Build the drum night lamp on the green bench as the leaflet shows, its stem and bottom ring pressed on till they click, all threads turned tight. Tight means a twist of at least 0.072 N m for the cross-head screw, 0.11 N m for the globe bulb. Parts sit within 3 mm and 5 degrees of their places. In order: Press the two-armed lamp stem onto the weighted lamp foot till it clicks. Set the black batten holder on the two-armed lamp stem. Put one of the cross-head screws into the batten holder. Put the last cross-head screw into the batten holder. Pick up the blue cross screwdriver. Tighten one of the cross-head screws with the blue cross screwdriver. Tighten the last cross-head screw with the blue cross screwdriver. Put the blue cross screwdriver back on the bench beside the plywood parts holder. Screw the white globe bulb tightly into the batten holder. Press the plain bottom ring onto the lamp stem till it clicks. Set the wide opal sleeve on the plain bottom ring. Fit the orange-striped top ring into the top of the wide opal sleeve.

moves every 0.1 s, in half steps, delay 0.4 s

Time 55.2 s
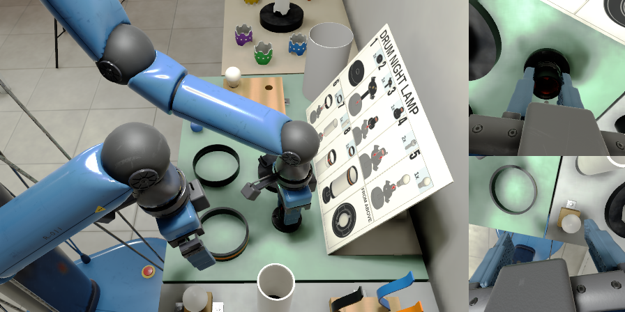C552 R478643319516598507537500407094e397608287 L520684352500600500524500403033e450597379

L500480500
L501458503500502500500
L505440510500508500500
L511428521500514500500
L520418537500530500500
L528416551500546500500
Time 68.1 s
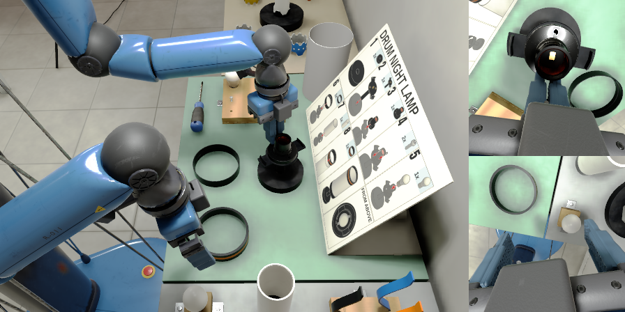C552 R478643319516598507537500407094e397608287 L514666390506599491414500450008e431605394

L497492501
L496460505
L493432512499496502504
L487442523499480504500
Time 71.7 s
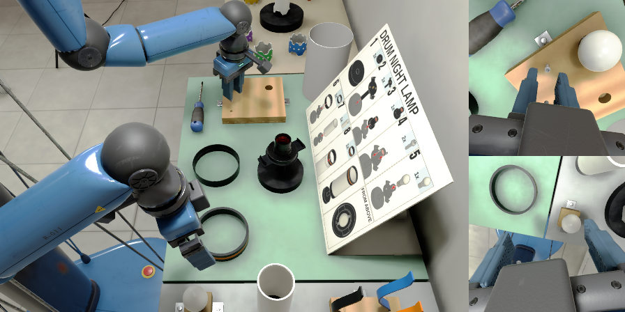C552 R478643319516598507537500407094e397608287 L490677441493599507570500571026e424607401

L500510500
L500504500500500500500
hold
hold
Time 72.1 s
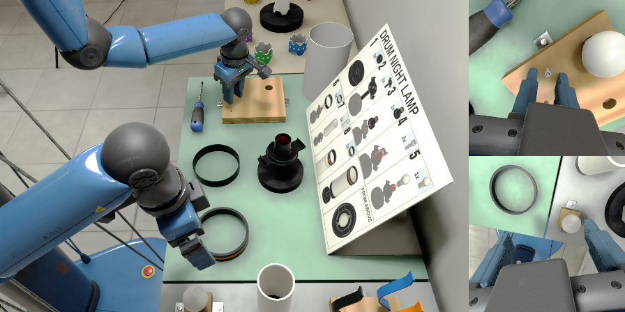C552 R478643319516598507537500407094e397608287 L490681441493599507570500571026e424606401

hold
hold
hold
L498480499
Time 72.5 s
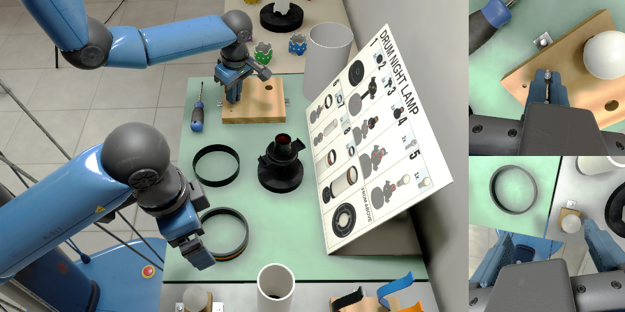C552 R478643319516598507537500407094e397608287 L490682441492599507571500571008e425606401

L501460498
L509448482500502500500
L519442460500504500500
L533446435500506500500
L544454416500508500500
L549458409499510502500
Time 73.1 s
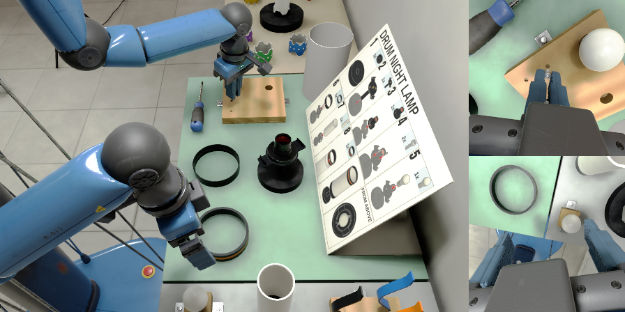C552 R478643319516598507537500407094e397608287 L490676440493599507571500571008e424607401

L549460407497510501500
L547460407498508499500
L549458407498508499500
L549458409498510499500
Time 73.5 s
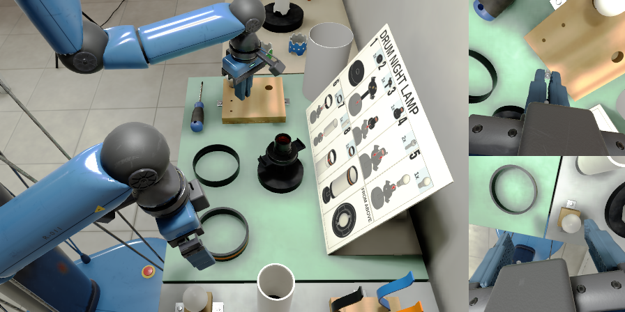C552 R478643319516598507537500407094e397608287 L498665425493599508575499567008e424607398

L547458407500510500500
L547460407500510500500
L549464407498510499500
L548488411498510499500
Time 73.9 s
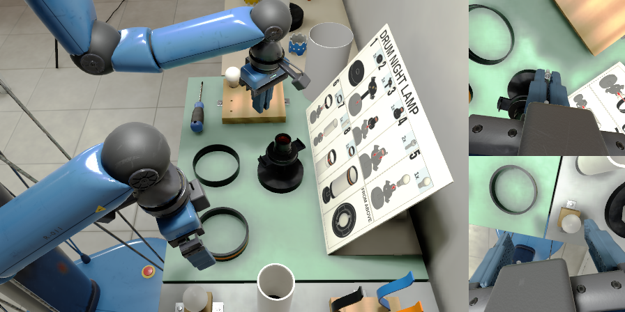C552 R478643319516598507537500407094e397608287 L509656404494599508579500561008e431605395

L541518419500510500500
L525544450500508500500
L509554482498506499500
L501536498
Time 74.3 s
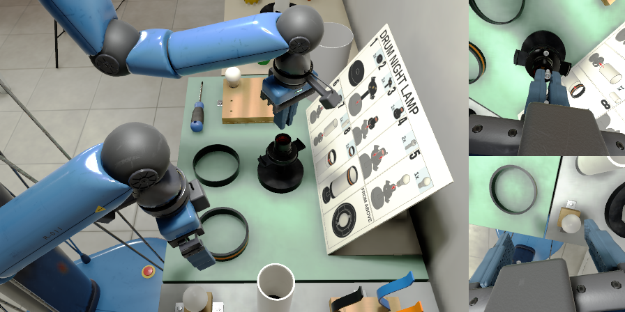C552 R478643319516598507537500407094e397608287 L519648383495599509584500555008e442602390

L499512504
hold
hold
L500500500
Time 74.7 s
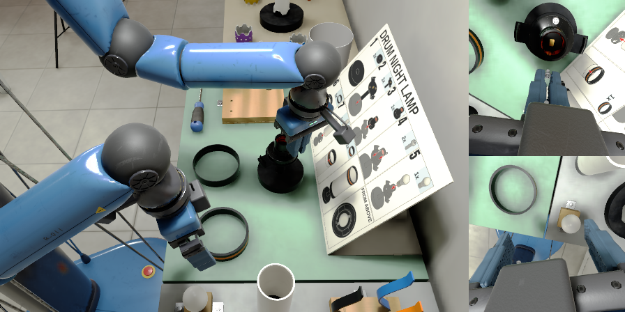C552 R478643319516598507537500407094e397608287 L524657374494599509587500550008e449599385

L499502502
L497506503
L497508503
L496506505
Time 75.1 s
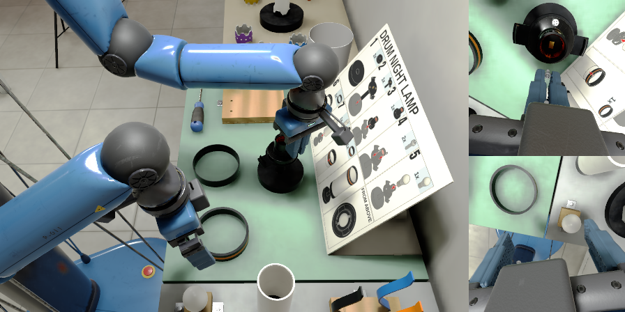C552 R478643319516598507537500407094e397608287 L524658374495599509587500550008e448599386

L496506505
L497506503
L497506503
L499508504
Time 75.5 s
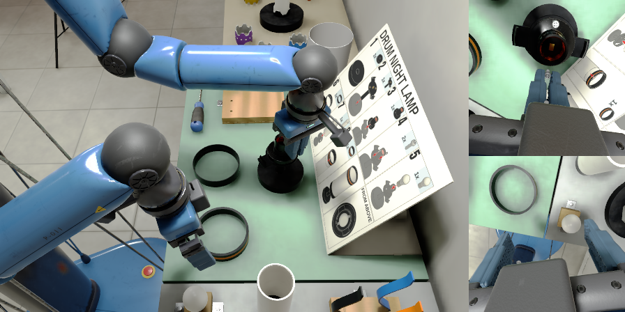C552 R478643319516598507537500407094e397608287 L523659375495599509587500550008e448599386

L499508502
L500508500
L500510500
L500510500
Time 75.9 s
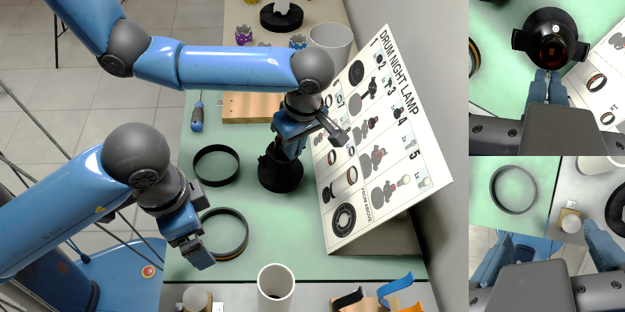C552 R478643319516598507537500407094e397608287 L522661375495599509587500550008e447600386

L500508500
L500508500
L498508499
L498508499
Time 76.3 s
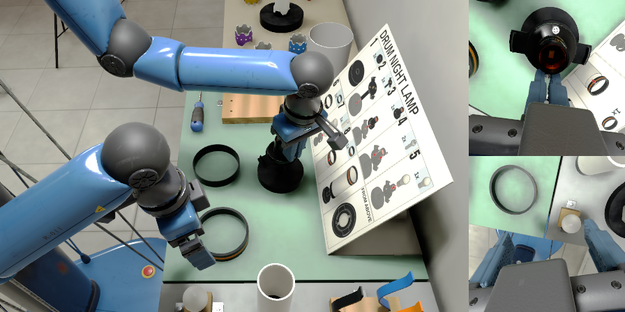C552 R478643319516598507537500407094e397608287 L522663376495599509587500550008e447600386

L500508500
L500506500
hold
hold
